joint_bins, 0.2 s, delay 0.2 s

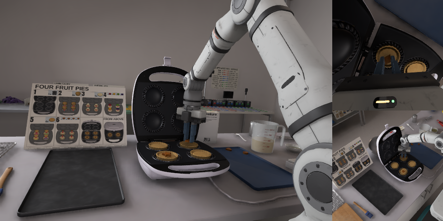R joints 5 34 93 0 53 55, 631 -50 96, 0 0 -100, -87 -50 0, 17. Torso joints 531. Base. Camera -102 352 327, 92 -37 -15, -36 -93 7

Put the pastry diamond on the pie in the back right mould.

129 129 129 130 126 125 37 128 128 128 128
